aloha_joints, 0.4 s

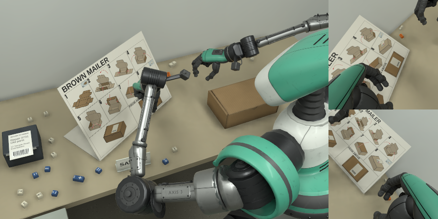R joints 139 63 -144 121 49 -24 60, 536 -184 145, 25 13 -96, 87 42 28, 30, tips 14 24 124, 24 69 125, 6 70 125, -10 40 66, -22 39 60. L joints 63 36 -43 111 54 -90 25, 522 93 187, -3 2 -100, -88 47 4, 30, tips 15 -24 125, 24 -69 125, 6 -69 125, -10 -40 66, -21 -39 60. Torso joints 231. Base. Camera -177 718 1089, 51 -50 -70, -70 -71 0
[1.107, 0.636, -0.745, 1.938, 0.942, -1.565, 0.432, 0.31, 0.015, -0.024, 0.125, 0.024, -0.069, 0.125, 0.006, -0.069, 0.125, -0.010, -0.040, 0.066, -0.021, -0.039, 0.060, 2.417, 1.100, -2.510, 2.108, 0.850, -0.411, 1.046, 0.31, 0.014, 0.024, 0.124, 0.024, 0.069, 0.125, 0.006, 0.070, 0.125, -0.010, 0.040, 0.066, -0.022, 0.039, 0.060, 0.231, 0.000, 0.000, 0.000]

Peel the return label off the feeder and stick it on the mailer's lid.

[1.109, 0.634, -0.747, 1.944, 0.939, -1.570, 0.438, 0.31, 0.015, -0.024, 0.125, 0.024, -0.069, 0.126, 0.006, -0.069, 0.125, -0.010, -0.040, 0.066, -0.021, -0.039, 0.060, 2.425, 1.110, -2.517, 2.114, 0.852, -0.409, 1.039, 0.32, 0.015, 0.024, 0.124, 0.024, 0.069, 0.125, 0.006, 0.069, 0.125, -0.010, 0.040, 0.067, -0.021, 0.039, 0.060, 0.231, 0.036, 0.073, -0.024]
